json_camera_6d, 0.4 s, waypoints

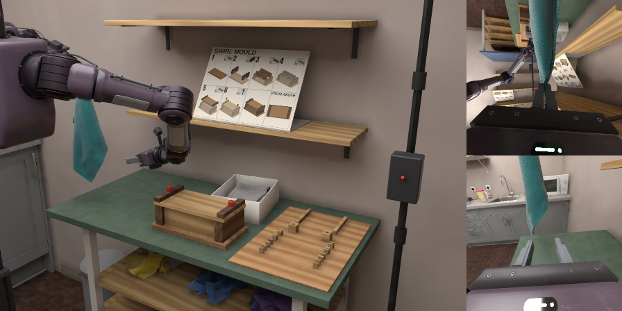R -373 12 1673, -83 11 54, 50 -26 83, 43. L -582 -339 1648, 89 45 -11, 31 -40 86, 3. Base. Camera 1588, 0 -95 -30
{"right": {"position": [-0.373, 0.012, 1.673], "rotation": [-0.228, -0.960, -0.164, 0.501, -0.260, 0.825], "gripper": 0.043}, "left": {"position": [-0.582, -0.339, 1.648], "rotation": [-0.343, 0.798, 0.496, 0.308, -0.403, 0.862], "gripper": 0.003}, "base": [0.000, 0.000, 0.000]}

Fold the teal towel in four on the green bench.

{"right": {"position": [-0.373, 0.012, 1.673], "rotation": [-0.228, -0.960, -0.163, 0.501, -0.260, 0.825], "gripper": 0.043}, "left": {"position": [-0.583, -0.339, 1.649], "rotation": [-0.343, 0.797, 0.497, 0.307, -0.405, 0.861], "gripper": 0.000}, "base": [0.000, 0.000, 0.000]}
